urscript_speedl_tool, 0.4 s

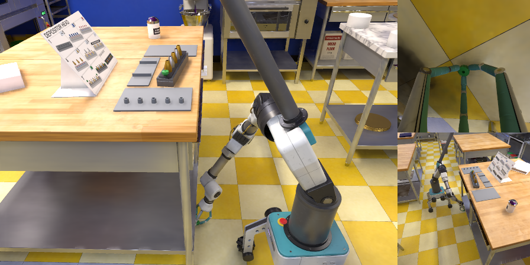R -30 1418 1116, -33 95 1, 45 16 -88, 25, tips 0 -18 199, 17 10 199, -17 10 199. Base. Camera 1438, -1 56 83, 100 2 0

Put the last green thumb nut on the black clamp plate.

speedl(in_tool([0.027, 0.016, -0.027, 0.00, 0.00, 0.00]), a=5)
rq_move(240)
set_thumb([0.000, 0.000, 0.000])
set_index([0.003, 0.001, 0.001])
set_middle([0.000, 0.000, 0.000])
set_base([0.000, 0.000, 0.000])
